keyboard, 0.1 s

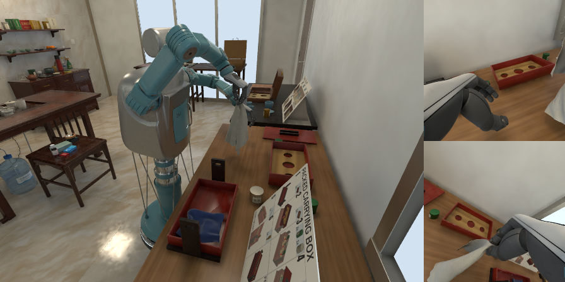R 122 322 998, 1 100 1, 83 0 -56, 0, tips 14 39 125, 21 47 124, 5 47 125. L 186 522 1190, -9 87 -49, -98 0 18, 45, tips 15 -17 124, 21 -77 126, 4 -77 126. Base. Camera 664, -1 47 88, 100 3 0

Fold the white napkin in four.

R> f2 e4
